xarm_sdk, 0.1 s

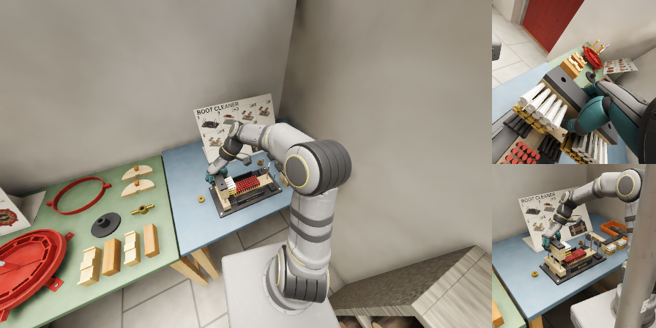R 418 154 139, -2 0 -100, -20 98 0, 24, tips 12 21 104, 19 57 105, 5 58 105. Base. Camera 17 140 658, 66 -16 -74, -23 -97 0
arm.set_servo_cartesian([417.9, 153.9, 138.6, 179.8, -1.2, -168.7])
arm.set_gripper_position(255)
arm.move_thumb(12.0, 20.7, 104.2)
arm.move_index(19.5, 57.3, 105.5)
arm.move_middle(5.1, 57.7, 105.0)
base.move(0.0, 0.0, 0.0)

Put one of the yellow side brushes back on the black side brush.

arm.set_servo_cartesian([418.8, 154.2, 134.1, 179.8, -1.2, -168.7])
arm.set_gripper_position(98)
arm.move_thumb(14.7, 46.6, 94.4)
arm.move_index(17.8, 41.9, 100.4)
arm.move_middle(4.7, 46.1, 100.6)
base.move(-0.1, 0.1, 0.0)
